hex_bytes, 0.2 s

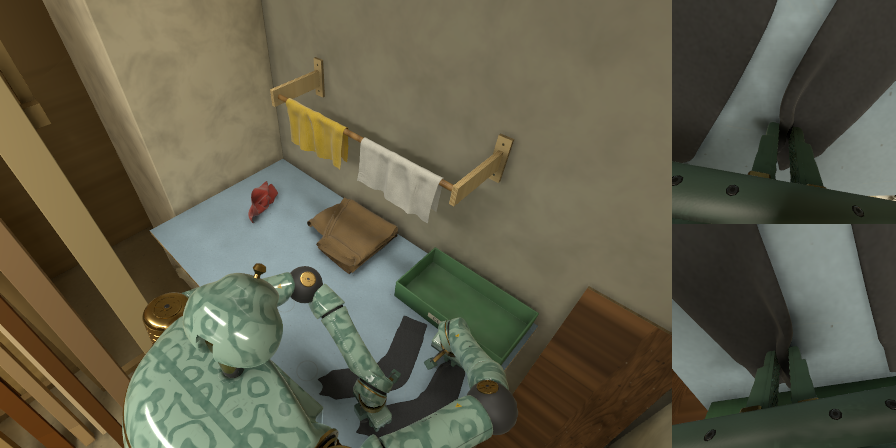R 317 1143 566, 15 98 15, -73 1 68, 13. L 67 1144 402, 0 100 0, 50 0 -87, 13. Base. Camera 1158, -2 70 71, 100 2 0

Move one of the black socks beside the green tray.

8067DE7FE8077FE7FDE9B80481E8007F880280CE6B800800800
